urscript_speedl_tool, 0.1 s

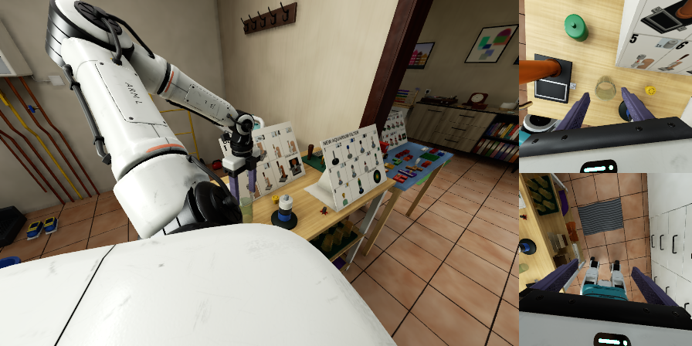R 283 150 20, 0 100 0, 23 0 -97, 128. L -53 397 482, 0 100 0, 59 0 81, 76. Base. Head 77 32. Camera 523, 0 53 84, 100 0 0

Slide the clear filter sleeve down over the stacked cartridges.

speedl(in_tool([0.000, 0.000, 0.000, 0.00, 0.00, 0.00]), a=5) # right
rq_move(0) # right
speedl(in_tool([-0.001, 0.000, 0.099, 0.00, 0.00, 0.00]), a=5) # left
rq_move(104) # left
set_base([0.000, 0.000, 0.00])
set_head([0.00, 0.00])
